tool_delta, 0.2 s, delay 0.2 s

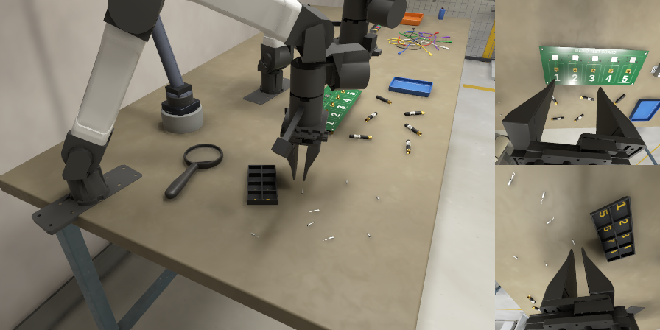R 87 396 539, 3 100 5, -97 1 26, 15. L 188 329 838, 0 100 5, 61 -4 79, 75. Camera 436, -1 57 82, 100 2 0

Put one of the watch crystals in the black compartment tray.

R498498502500500498500 L500500500500500500500
